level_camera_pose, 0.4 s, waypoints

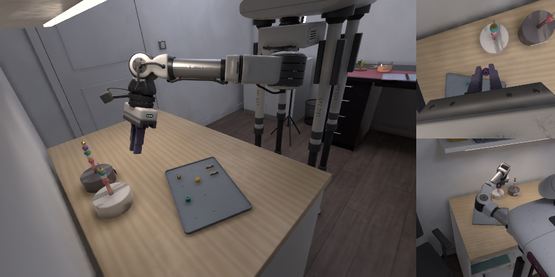R -234 280 492, -28 92 -26, -67 1 75, 16. Base. Camera 458, -5 48 88, 100 9 0
R442570373472592474433501575016 B500500500

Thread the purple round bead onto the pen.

R422567368470592474436501577000
